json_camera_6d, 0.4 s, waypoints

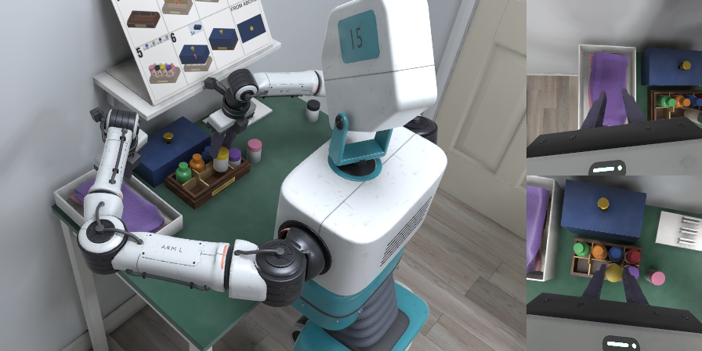R -117 -73 1592, -26 55 79, 67 -48 56, 39. L -355 11 1447, -23 46 86, 57 -65 50, 37. Base. Camera 1194, 8 -71 -70
{"right": {"position": [-0.117, -0.073, 1.592], "rotation": [-0.691, -0.679, 0.248, 0.674, -0.481, 0.561], "gripper": 0.039}, "left": {"position": [-0.355, 0.011, 1.447], "rotation": [-0.792, -0.600, 0.111, 0.566, -0.654, 0.502], "gripper": 0.037}, "base": [0.000, 0.000, 0.000]}

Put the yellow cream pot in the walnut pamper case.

{"right": {"position": [-0.118, -0.071, 1.593], "rotation": [-0.691, -0.680, 0.248, 0.674, -0.481, 0.561], "gripper": 0.035}, "left": {"position": [-0.355, 0.011, 1.447], "rotation": [-0.792, -0.600, 0.111, 0.566, -0.654, 0.502], "gripper": 0.037}, "base": [0.000, 0.000, 0.000]}
